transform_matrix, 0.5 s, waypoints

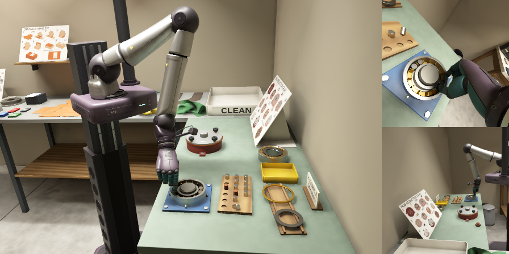R 394 51 904, 0 -1 -100, 84 -54 0, 8, tips 17 31 124, 16 64 125, 6 45 63, -10 43 56, -22 42 51. Base. Camera 1113 -409 1461, -74 56 -37, 62 78 -6
matrix: 0.541 0.841 0.003 0.394 0.841 -0.541 -0.005 0.051 -0.003 0.005 -1.000 0.904; gripper: 0.008; thumb: 0.017 0.031 0.124; index: 0.016 0.064 0.125; middle: 0.006 0.045 0.063; ring: -0.010 0.043 0.056; little: -0.022 0.042 0.051
base: 0.000 0.000 0.000

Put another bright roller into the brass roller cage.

matrix: 0.511 0.860 0.001 0.404 0.860 -0.511 0.003 0.059 0.003 -0.001 -1.000 0.926; gripper: 0.014; thumb: 0.015 0.027 0.124; index: 0.015 0.068 0.125; ring: -0.011 0.043 0.056; little: -0.022 0.042 0.050
